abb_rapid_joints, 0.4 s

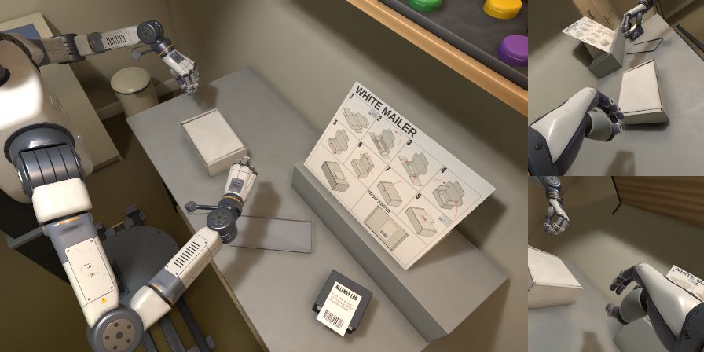R joints -20 54 1 115 130 -20 -81, 483 -262 159, 56 45 -70, 54 44 72, 26, tips 15 26 124, 24 67 126, 7 67 125, -10 40 66, -21 39 59. L joints 37 49 -39 106 85 -63 -33, 516 161 160, 6 -16 -98, -37 91 -17, 3, tips 15 -38 124, 23 -56 125, 6 -56 125, -10 -40 66, -22 -39 59. Torso joints 745. Base. Camera 195 -779 997, 33 46 -82, 82 -57 0
T_ROB_R: MoveAbsJ [-19.7,54.4,0.8,115.0,129.9,-19.6,-81.2], vmax, fine, tool0;
T_ROB_R: g_MoveTo 25.9;
T_ROB_R: Set_thumb [15.1,26.3,124.3];
T_ROB_R: Set_index [23.7,67.2,125.7];
T_ROB_R: Set_middle [6.8,67.1,124.9];
T_ROB_R: Set_ring [-9.9,40.4,65.9];
T_ROB_R: Set_little [-20.9,39.4,59.5];
T_ROB_L: MoveAbsJ [36.9,48.7,-38.5,106.0,84.5,-63.2,-32.9], vmax, fine, tool0;
T_ROB_L: g_MoveTo 2.9;
T_ROB_L: Set_thumb [15.2,-37.7,124.5];
T_ROB_L: Set_index [23.4,-55.6,125.1];
T_ROB_L: Set_middle [6.2,-55.7,124.7];
T_ROB_L: Set_ring [-9.9,-40.3,66.0];
T_ROB_L: Set_little [-21.5,-39.4,59.4];
Set_torso [745.3];
Set_base [0.0,0.0,0.0];

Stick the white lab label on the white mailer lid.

T_ROB_R: MoveAbsJ [-19.8,54.3,1.0,114.9,130.0,-19.9,-81.3], vmax, fine, tool0;
T_ROB_R: g_MoveTo 25.6;
T_ROB_R: Set_thumb [15.2,26.3,124.4];
T_ROB_R: Set_index [23.6,66.4,124.8];
T_ROB_R: Set_middle [6.8,67.2,125.0];
T_ROB_R: Set_little [-20.6,39.4,59.6];
T_ROB_L: MoveAbsJ [37.0,48.6,-38.6,106.2,84.3,-63.3,-32.5], vmax, fine, tool0;
T_ROB_L: g_MoveTo 3.1;
T_ROB_L: Set_thumb [15.2,-37.3,123.8];
T_ROB_L: Set_index [23.4,-55.8,125.2];
T_ROB_L: Set_middle [6.2,-55.8,124.8];
T_ROB_L: Set_ring [-10.2,-40.4,66.5];
T_ROB_L: Set_little [-21.2,-39.4,60.2];
Set_base [-0.4,-56.0,-2.6];
